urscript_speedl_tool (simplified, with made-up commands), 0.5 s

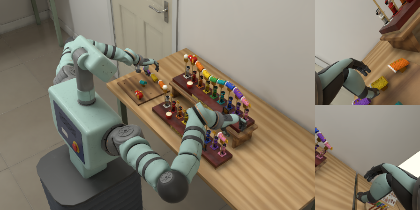R 265 1018 985, 33 94 9, 90 -34 28, 39, tips 12 14 104, 20 65 105, 6 65 105. L -51 1297 1720, 20 97 13, -81 24 -53, 44, tips 12 -11 104, 20 -67 105, 5 -68 105. Base. Camera 1381, -1 67 74, 100 2 0

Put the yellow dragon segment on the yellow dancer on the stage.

right: speedl(in_tool([0.000, 0.000, 0.000, 0.00, 0.00, 0.00]), a=5)
right: rq_move(130)
right: set_thumb([0.000, 0.000, 0.000])
right: set_index([0.000, 0.000, 0.000])
right: set_middle([0.000, 0.000, 0.000])
left: speedl(in_tool([0.002, 0.001, 0.002, 0.00, 0.00, 0.00]), a=5)
left: rq_move(116)
left: set_thumb([0.000, 0.000, 0.000])
left: set_index([0.000, 0.000, 0.000])
left: set_middle([0.000, 0.000, 0.000])
set_base([0.000, 0.000, 0.000])
